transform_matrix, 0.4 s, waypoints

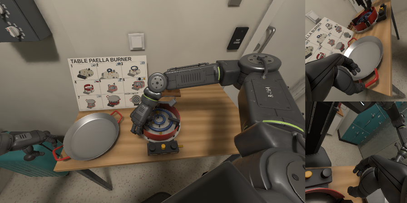R 375 -111 133, 2 2 -100, -40 91 1, 34, tips 10 16 104, 18 62 105, 3 63 105, -9 36 47, -19 35 42. L 468 249 101, 0 0 -100, -42 91 0, 27, tips 13 -19 104, 20 -59 106, 5 -59 105, -8 -34 55, -18 -33 50. Base. Head -26 46. Camera 126 -35 557, 63 -30 -72, -44 -90 0
right matrix: -0.915 -0.404 0.025 0.375 -0.403 0.915 0.019 -0.111 -0.030 0.008 -1.000 0.133; gripper: 0.034; thumb: 0.010 0.016 0.104; index: 0.018 0.062 0.105; middle: 0.003 0.063 0.105; ring: -0.009 0.036 0.047; little: -0.019 0.035 0.042
left matrix: -0.907 -0.422 0.002 0.468 -0.422 0.907 0.002 0.249 -0.003 0.001 -1.000 0.101; gripper: 0.027; thumb: 0.013 -0.019 0.104; index: 0.020 -0.059 0.106; middle: 0.005 -0.059 0.105; ring: -0.008 -0.034 0.055; little: -0.018 -0.033 0.050
base: 0.000 0.000 0.000
head: -0.450 0.798

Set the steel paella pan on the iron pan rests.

right matrix: -0.937 -0.349 0.013 0.542 -0.349 0.937 0.010 -0.054 -0.016 0.005 -1.000 0.106; gripper: 0.033; middle: 0.003 0.062 0.105; ring: -0.009 0.035 0.047; little: -0.018 0.035 0.042
left matrix: -0.943 -0.334 0.012 0.466 -0.334 0.943 0.006 0.254 -0.013 0.002 -1.000 0.082; thumb: 0.013 -0.020 0.104; ring: -0.009 -0.034 0.055; little: -0.017 -0.033 0.049
head: -0.449 0.798
